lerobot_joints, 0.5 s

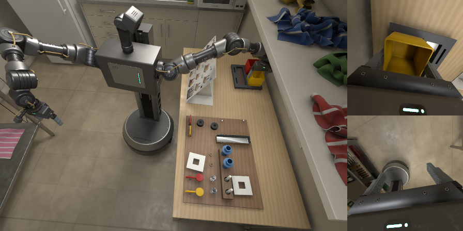R joints 137 33 -129 103 -72 35 152, 511 -302 153, 0 0 -100, 0 -100 0, 110. L joints 42 127 -127 50 -24 65 -125, -207 840 79, 0 0 -100, 16 -99 0, 92. Torso joints 612. Base. Camera 827 438 949, -54 -11 -84, -23 97 2
{"right_j1.pos": 137.1, "right_j2.pos": 32.8, "right_j3.pos": -129.2, "right_j4.pos": 102.9, "right_j5.pos": -71.7, "right_j6.pos": 35.0, "right_j7.pos": 152.2, "right_grip.pos": 100, "left_j1.pos": 41.8, "left_j2.pos": 127.1, "left_j3.pos": -127.4, "left_j4.pos": 50.0, "left_j5.pos": -24.5, "left_j6.pos": 65.3, "left_j7.pos": -124.9, "left_grip.pos": 84, "t1.pos": 612.1, "forward.pos": 0.0, "left.pos": 0.0, "turn_left.pos": 0.0}

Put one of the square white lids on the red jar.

{"right_j1.pos": 137.1, "right_j2.pos": 32.8, "right_j3.pos": -129.2, "right_j4.pos": 102.8, "right_j5.pos": -71.7, "right_j6.pos": 35.0, "right_j7.pos": 152.1, "right_grip.pos": 100, "left_j1.pos": 40.5, "left_j2.pos": 127.5, "left_j3.pos": -126.8, "left_j4.pos": 49.7, "left_j5.pos": -24.3, "left_j6.pos": 66.5, "left_j7.pos": -124.8, "left_grip.pos": 91, "t1.pos": 612.1, "forward.pos": 0.0, "left.pos": 0.0, "turn_left.pos": 0.0}
